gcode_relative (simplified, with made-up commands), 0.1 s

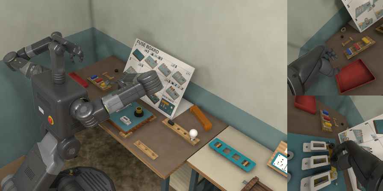R 425 16 74, -1 0 -100, 56 83 0, 17, tips 15 31 124, 24 61 125, 7 65 126, -10 41 57, -22 41 51. L 363 407 172, 0 0 -100, -100 0 0, 32, tips 15 -23 124, 24 -70 125, 7 -70 125, -10 -40 66, -21 -39 59. Base. Camera -507 -1193 1272, 53 58 -62, 74 -67 1

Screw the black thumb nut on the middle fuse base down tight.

T1 G91 G1 X0.5 Y0.2 Z-0.2 A0.0 B-0.1 C-8.1 S2.4
T2 G91 G1 X0.0 Y0.0 Z0.0 A0.0 B0.0 C0.0 S32.2
